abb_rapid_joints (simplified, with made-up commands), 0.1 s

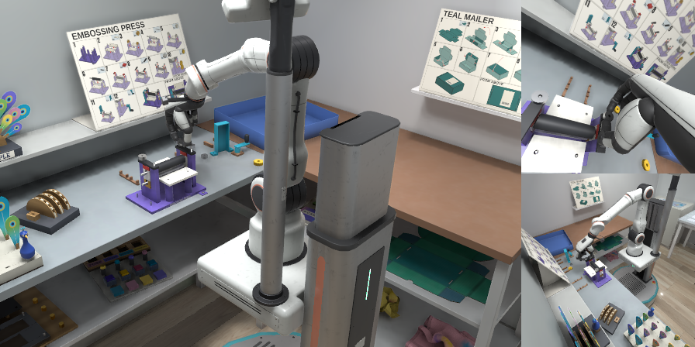R joints 9 -11 127 -16 32 4, 550 -75 142, 0 -1 -100, 97 -26 1, 10, tips 25 43 154, 25 85 157, 9 64 90, -15 61 80, -31 59 73. Torso joints 401. Base. Camera -752 971 889, 60 -66 -46, -73 -68 2
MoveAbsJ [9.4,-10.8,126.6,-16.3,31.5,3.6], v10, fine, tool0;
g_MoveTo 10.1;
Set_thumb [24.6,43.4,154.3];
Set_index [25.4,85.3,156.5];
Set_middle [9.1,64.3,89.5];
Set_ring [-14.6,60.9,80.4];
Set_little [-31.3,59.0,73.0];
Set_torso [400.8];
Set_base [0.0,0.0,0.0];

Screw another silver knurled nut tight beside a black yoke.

MoveAbsJ [9.4,-10.5,127.2,-16.2,30.5,4.1], v40, fine, tool0;
g_MoveTo 0.0;
Set_thumb [25.2,47.4,152.9];
Set_index [26.1,81.2,154.8];
Set_middle [9.1,64.2,89.6];
Set_ring [-14.8,61.1,80.3];
Set_little [-31.1,59.4,73.1];
